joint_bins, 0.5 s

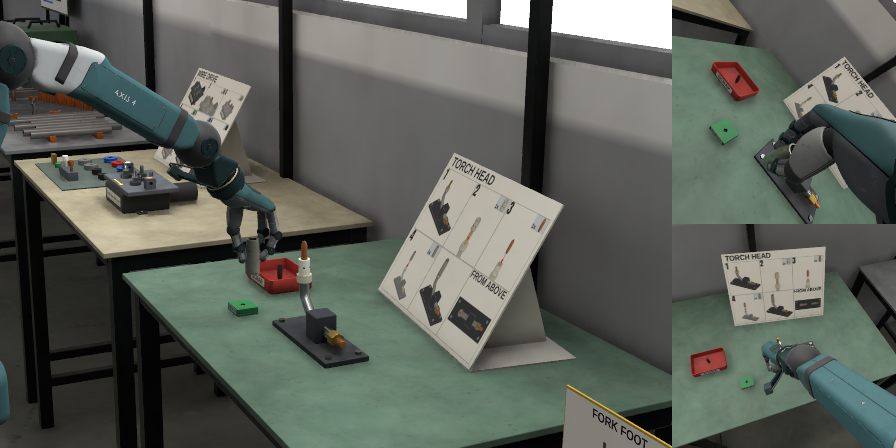R joints 1 17 106 20 0, 627 6 140, 0 0 -100, 100 -2 0, 15, tips 16 29 124, 21 58 124, 3 60 125. Torso joints 561. Camera -453 -1490 693, 62 74 -26, 76 -64 1

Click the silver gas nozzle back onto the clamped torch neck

141 142 72 165 128 2 128 128 128 128 128 128 128 128 128 128
